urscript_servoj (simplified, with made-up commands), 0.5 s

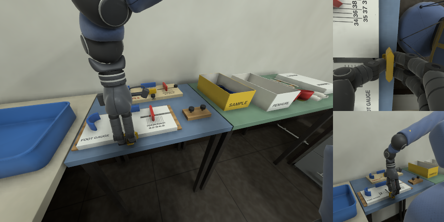R joints 147 13 -106 129 -48 44 27, 411 87 49, -7 -1 -100, -99 -13 8, 6, tips 0 -13 175, 15 15 177, -15 15 177. Torso joints 304. Base. Camera 140 -12 335, 80 -9 -59, -11 -99 0
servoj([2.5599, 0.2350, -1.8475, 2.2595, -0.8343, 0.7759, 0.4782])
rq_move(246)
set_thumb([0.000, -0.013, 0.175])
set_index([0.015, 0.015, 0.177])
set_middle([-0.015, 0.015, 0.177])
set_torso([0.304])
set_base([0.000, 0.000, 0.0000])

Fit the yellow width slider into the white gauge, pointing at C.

servoj([2.5494, 0.2329, -1.8606, 2.2445, -0.8389, 0.7750, 0.4566])
rq_move(255)
set_thumb([0.000, 0.010, 0.163])
set_index([0.015, -0.005, 0.169])
set_middle([-0.015, -0.004, 0.169])
set_base([0.000, 0.000, -0.0001])
